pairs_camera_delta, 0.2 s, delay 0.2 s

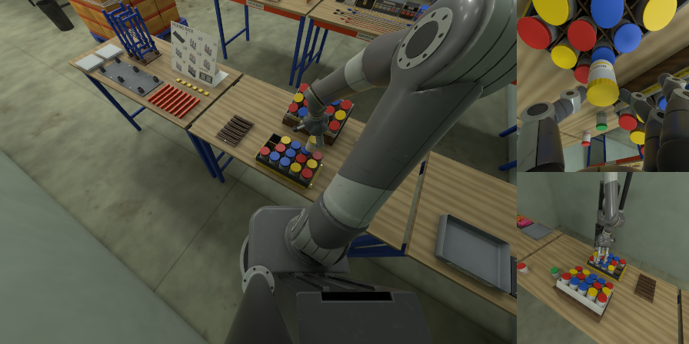R 273 -163 836, 25 35 90, -22 -89 40, 47, tips 0 -37 176, 30 95 176, 0 33 178, -30 94 177. Base. Camera 858, 0 -45 -89

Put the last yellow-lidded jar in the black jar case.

position x=-100 y=-20 z=+11 rotation rx=+0.0 ry=-0.3 rz=+0.0 grip=-15 thumb thumb_x=+0 thumb_y=+17 thumb_z=-4 index index_x=+0 index_y=+0 index_z=+0 middle middle_x=+0 middle_y=-27 middle_z=-9 ring ring_x=+0 ring_y=+0 ring_z=+0 | base forward=+0 left=+0 turn_left=+0.0
